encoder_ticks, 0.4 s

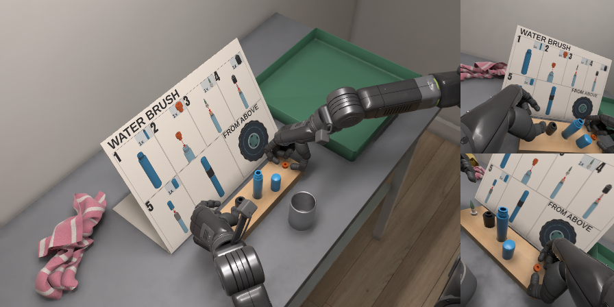R joints 51 53 -63 106 51 -51 46, 494 -182 26, -5 26 -96, 98 19 0, 15, tips 18 26 106, 17 68 107, 6 44 74, -10 40 66, -21 39 60. L joints 21 18 -21 115 32 -60 63, 506 46 119, 17 -80 -58, -98 -20 -1, 13, tips 15 -27 124, 15 -66 125, 6 -44 74, -10 -40 66, -21 -39 60. Torso joints 282. Camera 132 521 1008, 39 -52 -76, -82 -58 -2
2625,2656,1331,3259,2629,1465,2577,15,18,26,106,17,68,107,6,44,74,-10,40,66,-21,39,60,2288,2258,1811,3354,2411,1360,2764,13,15,-27,124,15,-66,125,6,-44,74,-10,-40,66,-21,-39,60,282

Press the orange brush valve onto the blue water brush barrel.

2622,2655,1331,3256,2626,1469,2577,8,18,31,106,17,63,107,6,44,74,-10,41,66,-21,39,60,2288,2257,1811,3353,2411,1360,2764,13,15,-27,124,15,-66,125,6,-43,75,-10,-40,66,-21,-39,60,282
